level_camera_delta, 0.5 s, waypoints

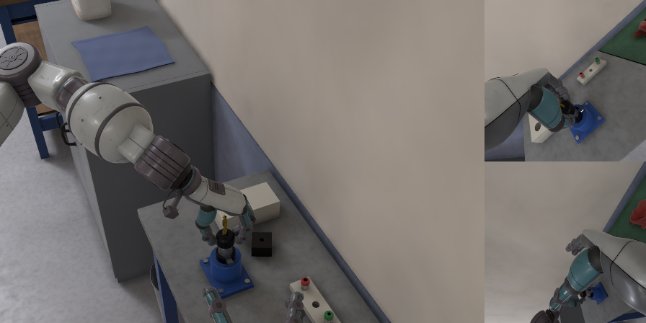R 18 762 541, -11 -17 98, 92 36 16, 119, tips 21 -14 152, 30 130 154, 6 130 155. L -39 979 869, 0 100 3, -98 1 -20, 37, tips 25 -29 153, 34 -87 155, 8 -86 154. Base. Camera 1123, 0 66 75, 100 0 0

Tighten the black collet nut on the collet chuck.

R500500500t500500500i500500500 L500421500500500499531t497516500i500483500m501483500 B500500500
